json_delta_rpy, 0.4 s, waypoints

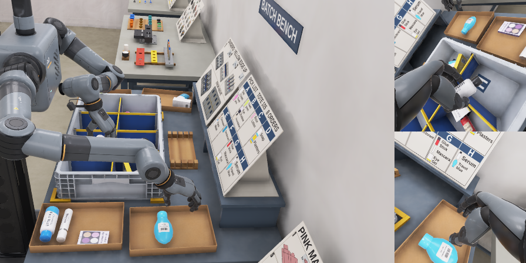R 581 -455 135, -2 17 -99, 99 10 -1, 55, tips 16 11 124, 27 82 125, 6 82 125, -16 82 121. L 295 -166 161, -29 12 -95, -88 35 32, 33, tips 17 -23 123, 26 -72 125, 6 -72 125, -15 -71 121. Base. Camera 464 -1372 972, 14 84 -52, 99 -11 9

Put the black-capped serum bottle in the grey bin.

{"right": {"position": {"x": 1.7, "y": -15.2, "z": -26.1}, "rotation": {"roll": 0.5, "pitch": 0.1, "yaw": -4.0}, "thumb": {"thumb_x": -0.1, "thumb_y": 0.1, "thumb_z": 0.0}, "index": {"index_x": -0.1, "index_y": 0.2, "index_z": 0.0}, "middle": {"middle_x": 0.0, "middle_y": 0.1, "middle_z": 0.0}, "ring": {"ring_x": -0.3, "ring_y": 0.2, "ring_z": 0.0}}, "left": {"position": {"x": -21.3, "y": -30.7, "z": 0.4}, "rotation": {"roll": 0.3, "pitch": 2.1, "yaw": -1.0}, "grip": 0.18, "thumb": {"thumb_x": 1.1, "thumb_y": -17.0, "thumb_z": -4.0}, "index": {"index_x": -1.0, "index_y": 10.0, "index_z": -2.1}, "middle": {"middle_x": 0.0, "middle_y": 5.1, "middle_z": -1.2}, "ring": {"ring_x": 0.0, "ring_y": 2.9, "ring_z": -0.8}}, "base": {"forward": 0.1, "left": 0.0, "turn_left": 0.0}}
